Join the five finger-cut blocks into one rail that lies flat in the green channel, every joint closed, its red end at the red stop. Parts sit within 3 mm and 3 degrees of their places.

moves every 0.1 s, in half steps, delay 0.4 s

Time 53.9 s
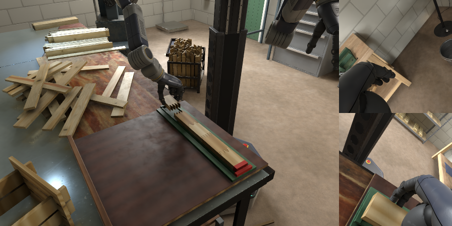C534 R498632465500600499586500552041t514517624i524573625m506573625r490543556l478542551e457537507 L606570414500600500480500598096t515512623i521394624m504394625r487393622l472396602e605577490

R502500502
R502500500502500500500t503521496
R502502500502502500500
R504508501
R504512501500502500500
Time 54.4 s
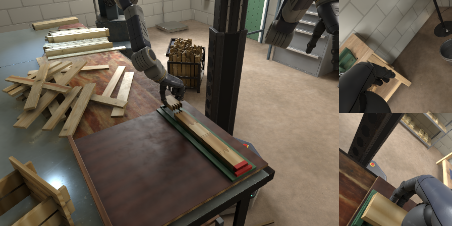C534 R499633466500600499585500553041t514517624i524573625m506573625r490543556l478542551e457538507 L606570414500600500480500598096t515512623i521394624m504394625r487393622l472396602e605577490

R504510501
R504508499
R505504495
R507500493
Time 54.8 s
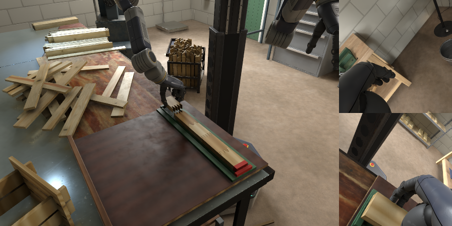C534 R499635466500600501585500552041t515517624i524573625m506573625r490543556l478542551e457539506 L606570414500600500480500598096t515512623i521394624m504394625r487393622l472396602e605577490

R507498493
R507498495
R504500499
R502504500
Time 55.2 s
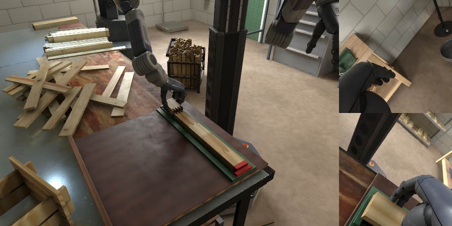C534 R500636464500600501585499552041t515517624i524573625m506573625r490543556l478542551e458541504 L606570414500600500480500598096t515512623i521394624m504394625r487393622l472396602e605577490

R502508500
R502512502
R502512502
R502510500
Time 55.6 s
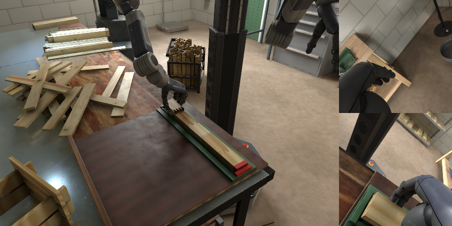C534 R501637463500600501585500552041t515517624i524573625m506573625r490543556l478542551e458542503 L606570414500600500480500598096t515512623i521394624m504394625r487393622l472396602e605577490

hold
hold
R502500502
hold
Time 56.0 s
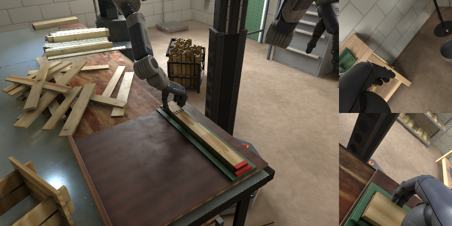C534 R501640463500600501585500552041t515517624i524573625m506573625r490543556l478542551e459544503 L606570414500600500480500598096t515512623i521394624m504394625r487393622l472396602e605577490

hold
Rt501516497i499492498m499493498
Rt500505500i500497500m500498500
Rt500499500i500501500m500501500
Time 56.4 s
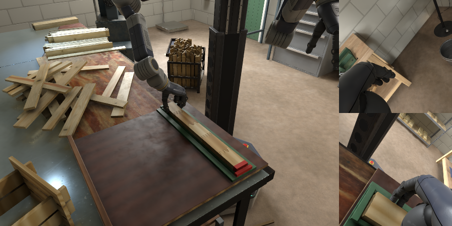C534 R501640463500600501585500552042t515516624i524574625m506574626r490543556l478542551e459544502 L606570414500600500480500598096t515512623i521394624m504394625r487393622l472396602e605577490

Rt500498500i500502500m500502500
Rt500497500i500503500m500503500
Rt500496500i500504500m500504500
Rt500489500i500512500m500512500r500498504l501498502
Rt500484500i500519500m500519500r500499504l500499503
Rt500487500r500498507l501498505
Rt500493500l500499503
Rr500500504l501498503
Rr500500502l501499503
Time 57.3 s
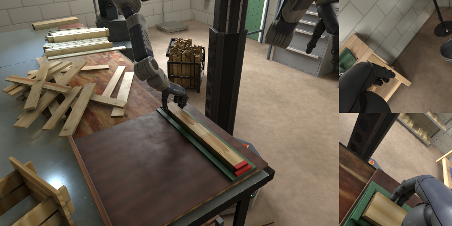C534 R501640463500600501585500552067t515505625i524587626m506587626r490541559l478541553e459544502 L606570414500600500480500598096t515512623i521394624m504394625r487393622l472396602e605577490

R502496502r500500502
R502492502l500500502
R502484502r500500501
R504472502e494482499
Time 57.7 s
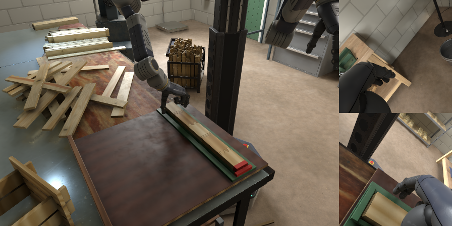C534 R501640463500600501585500552083t515498625i524595625m506595625r490541564l479539557e459544502 L606570414500600500480500598096t515512623i521394624m504394625r487393622l472396602e605577490

R510460501e492474499
R526446503e492470501
R546436506e492468499
R570432507e493470489
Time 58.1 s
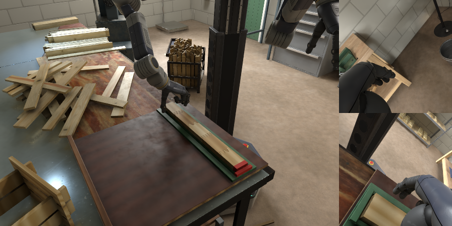C534 R501637463500600501585499552083t515498625i524595625m506596625r490541566l479539559e458542503 L606570414500600500480500598096t515512623i521394624m504394625r487393622l472396602e605577490

R588432507e497478477
R588440507e500486472
R576452508e502490470
R556468507e503496474
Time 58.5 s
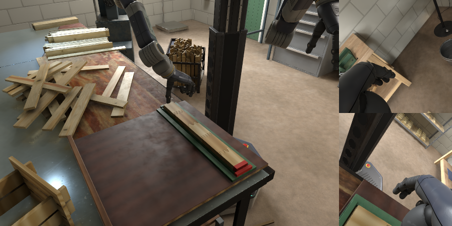C534 R511624463500600500585500552083t515498625i524595625m506596625r490541566l479539559e456535502 L606570414500600500480500598096t515512623i521394624m504394625r487393622l472396602e605577490

R534482504e505500480
R516492504
R506496503
hold
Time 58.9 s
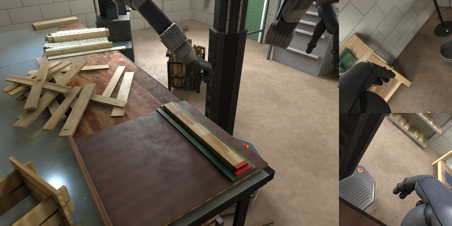C534 R527613464500600501585500552083t515498625i524596625m506596625r490541566l479539559e456532496 L606570414500600500480500598096t515512623i521394624m504394625r487393622l472396602e605577490

hold
hold
hold
hold
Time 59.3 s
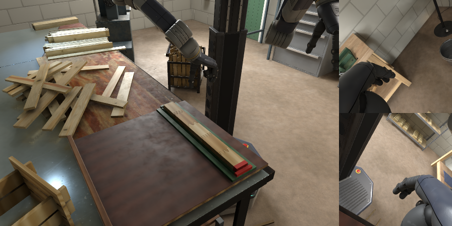C534 R528612464500600501585500552083t515498625i524596625m506596625r490541566l479539559e457532495 L606570414500600500480500598096t515512623i521394624m504394625r487393622l472396602e605577490

hold
hold
hold
hold
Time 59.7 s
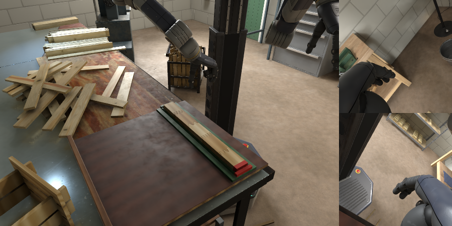C534 R528612464500600501585500552083t515498625i524596625m506596625r490541566l479539559e457532495 L606570414500600500480500598096t515512623i521394624m504394625r487393622l472396602e605577490

hold
hold
hold
hold
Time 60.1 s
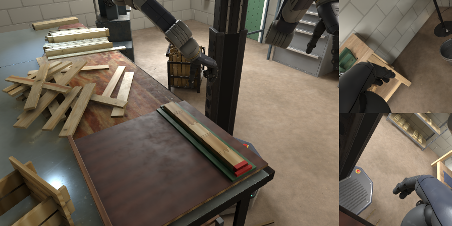C534 R528612464500600501585500552083t515498625i524596625m506596625r490541566l479539559e457532495 L606570414500600500480500598096t515512623i521394624m504394625r487393622l472396602e605577490

done
